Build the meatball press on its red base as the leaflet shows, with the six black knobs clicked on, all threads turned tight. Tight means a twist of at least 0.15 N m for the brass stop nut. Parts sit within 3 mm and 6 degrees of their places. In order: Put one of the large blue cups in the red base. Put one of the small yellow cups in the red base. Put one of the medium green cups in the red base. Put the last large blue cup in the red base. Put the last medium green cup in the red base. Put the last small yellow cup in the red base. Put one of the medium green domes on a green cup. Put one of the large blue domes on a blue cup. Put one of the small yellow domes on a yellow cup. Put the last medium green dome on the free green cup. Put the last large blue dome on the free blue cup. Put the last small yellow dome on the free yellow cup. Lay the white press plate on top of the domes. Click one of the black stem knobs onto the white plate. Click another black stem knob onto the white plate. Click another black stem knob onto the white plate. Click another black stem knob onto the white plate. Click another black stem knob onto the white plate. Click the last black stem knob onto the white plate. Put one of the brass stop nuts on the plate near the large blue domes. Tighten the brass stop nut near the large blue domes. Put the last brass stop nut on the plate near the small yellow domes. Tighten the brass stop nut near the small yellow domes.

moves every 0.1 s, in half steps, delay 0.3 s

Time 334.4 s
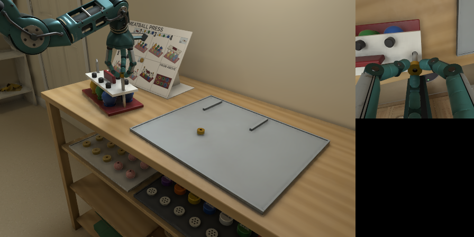C528 R456582485499600500484500401019t500482652i515509652m484509652e408539422

R501500498499414502500t500498500i501501500m499500500
R501502498499388502500t500497500i502501500m499501500
R500502500500382500500m499500499
R497500500502380501500
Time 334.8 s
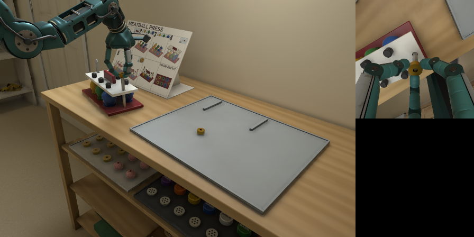C528 R456581485500600500480500402023t500481652i517510652m482511653e409539422

R497500500500382503500
R497498500500386503500
R497498500500392503500t500502500i498499500m501499500
R497498500500424503500t500504500i495497500m504498500
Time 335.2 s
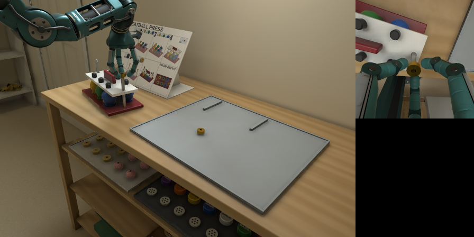C528 R457581485501600500559499419027t500478652i519511653m481511652e419528428

R498498499500462503500t500499500
R498500499499492502500t500501499i498499499m502499499
R498500499500512500500t500505498i495497497m506496497
R500500500500550500500t500507498i493496496m507496496
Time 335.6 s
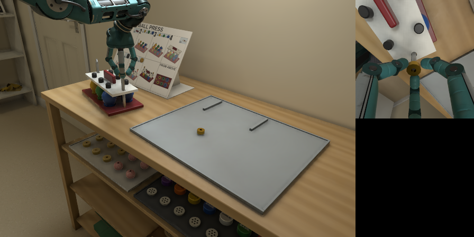C528 R456581485500600500596500471023t500479653i516509653m482511653e425515435

R500500500500588500500t500506498i492496496m508495496
R500500500500606500500t500507497i491495495m510495495
R500500500500610500500t500509496i490494494m511494494
R500500500500612500500t500510496i488493493m513493493
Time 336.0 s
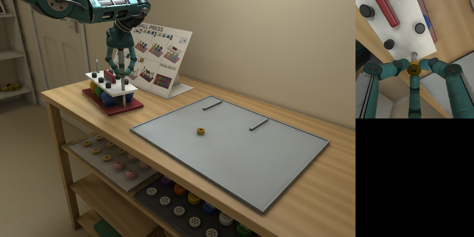C528 R456581485500600500587500451021t500480652i515509652m483510652e422523431

R500498500500612500500t500511495i487492492m515492492
R500498500501612498500t500512494i485492491m516491491
R499498502501608498500t500509496i488493493m513493493
R499498502501576498500t500503499i495497498m505497498
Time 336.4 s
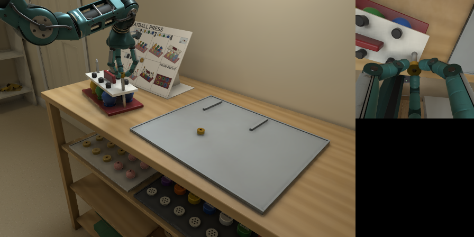C528 R456581485500600499526500403020t500481652i514508651m483510652e412536424

Rt500499500i501500500m499500500
R500500500498470499500t500498500m499501500
R500500500497418500500t500498500i501501500m498501500
R500500500499392502500t500498500
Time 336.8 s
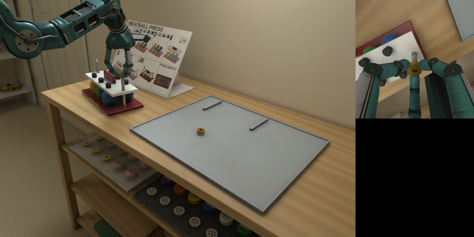C528 R456581485500600501462501407021t500481652i515509652m483510652e406540422

R500500500502384501500t500499500
R500500500502384501500i500500499
R500500500502384501500i502501499
R500498500499386502500t500499500i503502500
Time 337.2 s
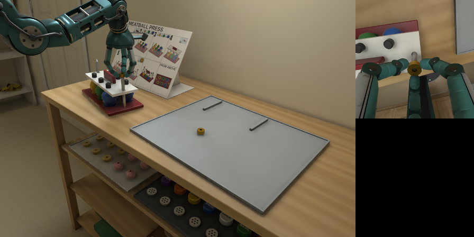C528 R456581485500600499519499402026t500478652i517510652m481511652e414535424

R502498501499392502500t500500501i500500501m500500501
R499498502502422501500t500503501i498499501m503498501
R498498499502458501500i497498501
Rt500505500i496498500m505497500
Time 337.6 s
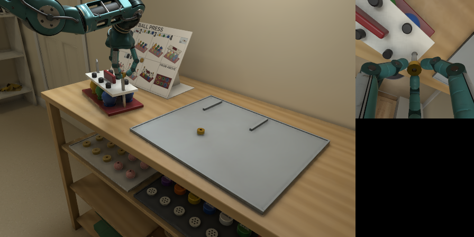C528 R456581485501600500586499448027t500478652i519511652m481511652e424520433

Rt500502499i498499499m503498498
R500500500t500506497i493496496m508495496
Rt500509495i489493493m512493493
Rt500510495i488493493m512493493
